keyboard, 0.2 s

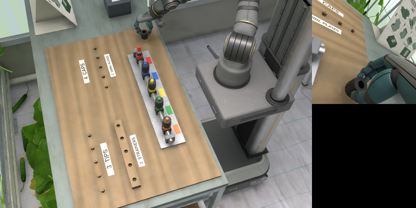R -51 1074 1117, 0 100 0, -96 0 29, 23, tips 13 21 105, 20 57 106, 5 56 105. Base. Camera 1135, 0 82 57, 100 0 0

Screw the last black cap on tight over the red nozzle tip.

> a2 r19 s14 q21 x15 index 0 -1 0 middle 0 -1 0
